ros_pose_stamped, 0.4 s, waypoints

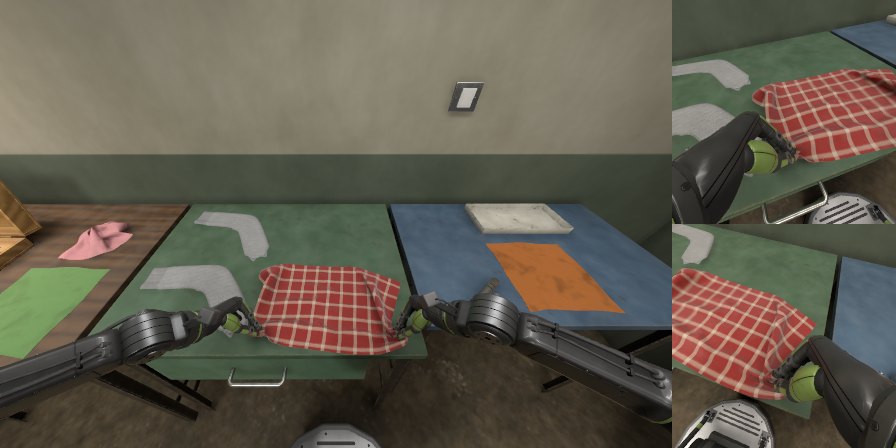R 346 -157 862, -21 46 -86, 97 0 -24, 0, tips 15 38 125, 23 49 125, 7 48 126, -10 43 56, -22 41 51. L 351 201 859, -9 -50 -86, -99 -1 10, 0, tips 17 -41 126, 24 -49 125, 7 -51 125, -10 -43 56, -22 -42 51. Base. Head 0 41. Camera 105 0 1411, 75 0 -66, 0 -100 0
right_pose: {position: {x: 0.3459, y: -0.1570, z: 0.8616}, orientation: {x: -0.704, y: -0.661, z: -0.084, w: 0.247}}
right_gripper: {position: 0.0000}
right_thumb: {thumb_x: 0.0154, thumb_y: 0.0377, thumb_z: 0.1251}
right_index: {index_x: 0.0235, index_y: 0.0490, index_z: 0.1253}
right_middle: {middle_x: 0.0069, middle_y: 0.0482, middle_z: 0.1255}
right_ring: {ring_x: -0.0097, ring_y: 0.0427, ring_z: 0.0560}
right_little: {little_x: -0.0217, little_y: 0.0415, little_z: 0.0510}
left_pose: {position: {x: 0.3505, y: 0.2010, z: 0.8586}, orientation: {x: 0.695, y: -0.670, z: 0.146, w: 0.215}}
left_gripper: {position: 0.0000}
left_thumb: {thumb_x: 0.0169, thumb_y: -0.0408, thumb_z: 0.1257}
left_index: {index_x: 0.0245, index_y: -0.0493, index_z: 0.1254}
left_middle: {middle_x: 0.0067, middle_y: -0.0506, middle_z: 0.1251}
left_ring: {ring_x: -0.0097, ring_y: -0.0431, ring_z: 0.0558}
left_little: {little_x: -0.0220, little_y: -0.0419, little_z: 0.0508}
base: {forward: 0.0000, left: 0.0000, turn_left: 0.000}
head: {pan: 0.000, tilt: 0.715}

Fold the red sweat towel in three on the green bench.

right_pose: {position: {x: 0.3460, y: -0.1575, z: 0.8611}, orientation: {x: -0.704, y: -0.661, z: -0.083, w: 0.247}}
right_gripper: {position: 0.0003}
right_thumb: {thumb_x: 0.0169, thumb_y: 0.0557, thumb_z: 0.1189}
right_index: {index_x: 0.0208, index_y: 0.0401, index_z: 0.1220}
right_middle: {middle_x: 0.0056, middle_y: 0.0410, middle_z: 0.1219}
right_ring: {ring_x: -0.0098, ring_y: 0.0429, ring_z: 0.0558}
right_little: {little_x: -0.0211, little_y: 0.0407, little_z: 0.0517}
left_pose: {position: {x: 0.3511, y: 0.2011, z: 0.8586}, orientation: {x: 0.695, y: -0.670, z: 0.146, w: 0.215}}
left_gripper: {position: 0.0243}
left_thumb: {thumb_x: 0.0148, thumb_y: -0.0218, thumb_z: 0.1247}
left_index: {index_x: 0.0253, index_y: -0.0734, index_z: 0.1264}
left_middle: {middle_x: 0.0065, middle_y: -0.0698, middle_z: 0.1250}
left_ring: {ring_x: -0.0099, ring_y: -0.0411, ring_z: 0.0610}
left_little: {little_x: -0.0211, little_y: -0.0409, little_z: 0.0550}
